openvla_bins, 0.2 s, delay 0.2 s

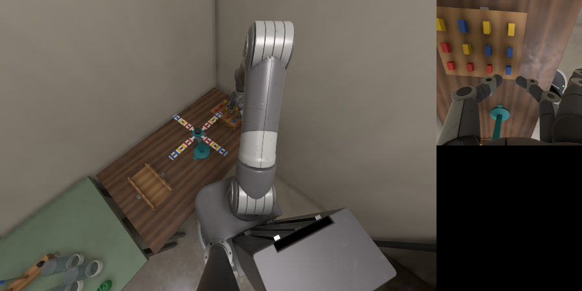R 117 -204 960, -4 49 87, 76 58 -29, 27, tips 0 -26 176, 30 124 158, 0 24 178, -30 122 159. Base. Camera 869, 0 -50 -86

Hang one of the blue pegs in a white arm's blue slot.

128 129 130 128 127 129 45 128 128 128 128 128 128 128 128 128 128 128 128 128 128 128
